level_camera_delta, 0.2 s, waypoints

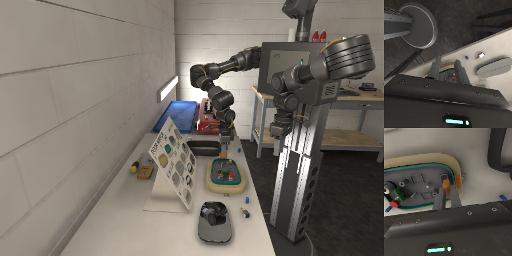R 166 536 1053, 1 100 1, 2 -1 100, 13. L 355 412 829, 0 100 -1, -66 -1 -75, 32. Base. Camera 625, 0 35 94, 100 0 0

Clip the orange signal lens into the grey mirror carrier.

R494513495499505501487 L500500500 B500500500
